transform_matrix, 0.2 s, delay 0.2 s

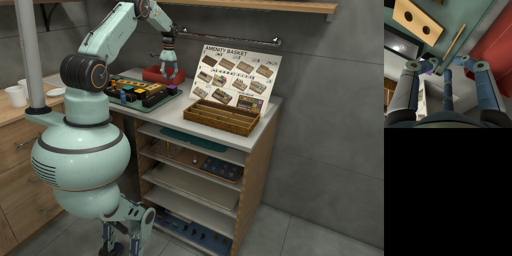R 582 70 914, -13 0 -99, 99 -4 -13, 25, tips 0 -21 146, 18 10 147, -17 10 147. Base. Camera -613 -718 1390, 77 40 -50, 47 -88 2
matrix: 0.038 0.990 -0.133 0.582 0.999 -0.039 -0.001 0.070 -0.006 -0.133 -0.991 0.914; gripper: 0.025; thumb: 0.000 -0.021 0.146; index: 0.018 0.010 0.147; middle: -0.017 0.010 0.147
base: 0.000 0.000 0.000

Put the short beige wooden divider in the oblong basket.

matrix: 0.037 0.991 -0.130 0.582 0.999 -0.037 0.002 0.070 -0.003 -0.130 -0.992 0.909; index: 0.019 0.011 0.147; middle: -0.018 0.010 0.147
